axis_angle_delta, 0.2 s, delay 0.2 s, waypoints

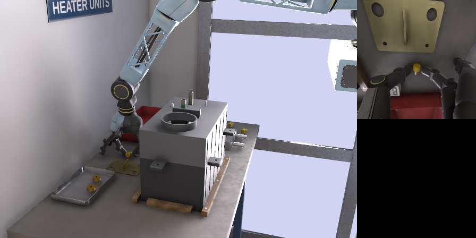R 846 28 24, 7 -18 -98, 100 3 6, 24, tips 0 -25 174, 30 98 175, 0 22 178, -30 98 175. Base. Camera 276 1221 651, 28 -89 -35, -95 -30 2

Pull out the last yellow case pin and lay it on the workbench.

position: -0.1 0.0 -0.2; gripper: 3.2; thumb: 0.0 -0.7 0.2; index: 0.0 0.1 -0.1; middle: 0.0 0.1 0.0; ring: 0.0 0.0 0.0
base: 0.1 0.0 0.0
